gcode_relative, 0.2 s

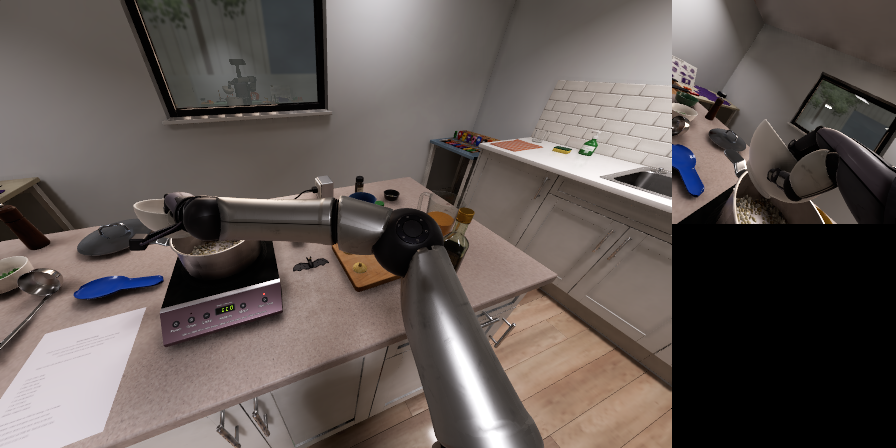R 615 175 1187, 40 47 -79, 83 18 53, 0, tips 13 32 103, 18 44 105, 4 41 102, -9 41 100. Base. Head -19 35. Camera 136 -28 1464, 77 -26 -58, -32 -95 0

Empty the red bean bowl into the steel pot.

G91 G1 X-0.6 Y4.4 Z-0.6
